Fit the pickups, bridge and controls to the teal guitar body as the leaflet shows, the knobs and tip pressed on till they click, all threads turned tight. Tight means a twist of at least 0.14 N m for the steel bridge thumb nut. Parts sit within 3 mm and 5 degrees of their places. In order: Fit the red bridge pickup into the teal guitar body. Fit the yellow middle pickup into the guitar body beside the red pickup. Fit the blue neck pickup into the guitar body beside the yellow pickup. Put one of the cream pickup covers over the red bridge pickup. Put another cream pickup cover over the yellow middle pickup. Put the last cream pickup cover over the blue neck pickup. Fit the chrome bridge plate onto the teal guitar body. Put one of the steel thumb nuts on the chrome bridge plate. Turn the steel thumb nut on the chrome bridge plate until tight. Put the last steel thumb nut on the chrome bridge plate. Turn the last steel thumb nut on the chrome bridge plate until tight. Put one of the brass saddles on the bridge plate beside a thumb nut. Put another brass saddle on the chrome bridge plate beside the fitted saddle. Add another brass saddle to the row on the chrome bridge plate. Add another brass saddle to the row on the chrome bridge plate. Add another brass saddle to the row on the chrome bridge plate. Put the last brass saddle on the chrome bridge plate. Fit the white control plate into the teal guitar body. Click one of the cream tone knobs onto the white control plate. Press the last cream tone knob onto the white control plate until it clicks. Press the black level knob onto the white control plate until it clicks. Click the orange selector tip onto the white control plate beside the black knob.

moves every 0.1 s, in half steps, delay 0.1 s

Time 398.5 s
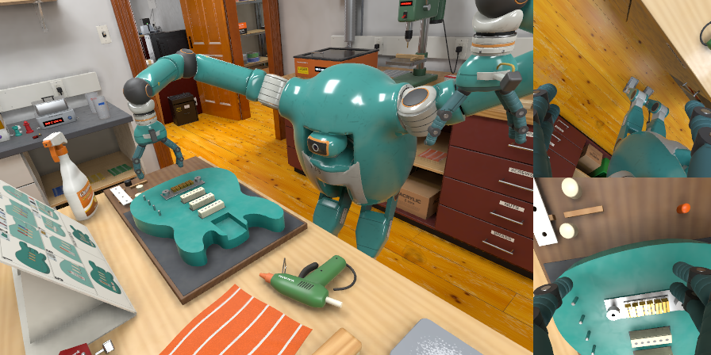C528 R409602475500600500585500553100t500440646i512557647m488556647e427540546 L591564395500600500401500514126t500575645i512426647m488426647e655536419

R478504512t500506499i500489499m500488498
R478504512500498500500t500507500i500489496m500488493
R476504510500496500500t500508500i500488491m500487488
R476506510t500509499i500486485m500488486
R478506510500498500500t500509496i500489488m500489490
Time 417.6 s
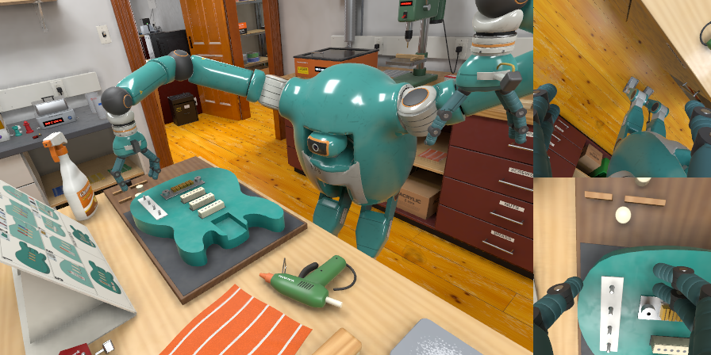C528 R397603463496600502568501573070t500451646i512538647m488538647e426538529 L591564395500600500401500514126t500575645i512426647m488426647e655536419

R474500544498492498500t500509500i500488500m500488500
R474500544498492498500t500510500i500490500m500489500
R474502542501490496500t500512500i500495500m500495500
R474504542501490496500t500512500i500496500m500496500
R474506542498492498500t500512500i500498500
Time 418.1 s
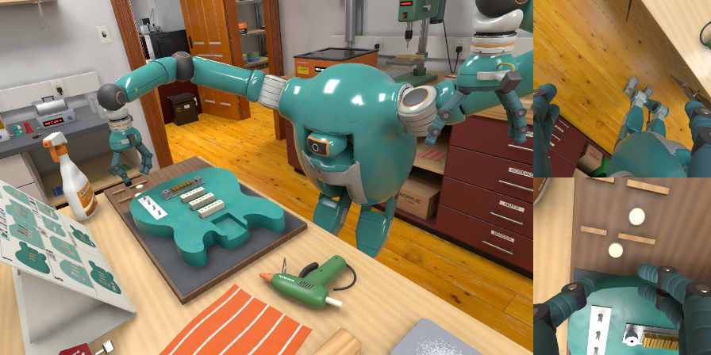C528 R390604474498600502562500579041t500466646i512524647m488524647e425541538 L591564396500600500401500514126t500575645i512426647m488426647e655536419

R474508542498492498500t500502499i500496499m500496499
R475514540500490498500t500503500i500499500m500499500
R477522537500492498500t500503500i500498500m500498500
R480530531500494498500t500508498i500496499m500496499e502506514
R486538524500494498500t500501500i500501500m500499500e502504511
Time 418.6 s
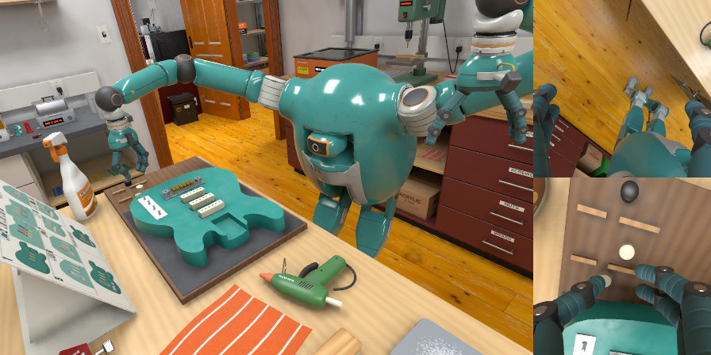C528 R383608485500600501556499583029t500475646i512521646m488521646e425544545 L591564395500600500401500514126t500575645i512426647m488426647e655536419

R491538517500496500500t500501500m500502500
R496530510t500499501
R500518502
R500508500
hold
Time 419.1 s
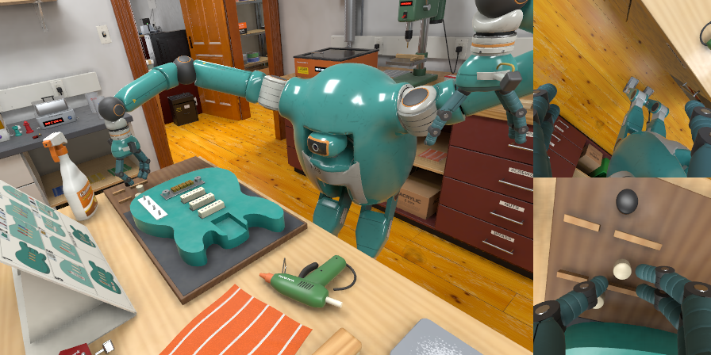C528 R382615488500600501554499584028t500477645i512522646m488522646e425545546 L591564395500600500401500514126t500575645i512426647m488426647e655536419

hold
R500508500
R498516500
R498526500498498500500
R500530498
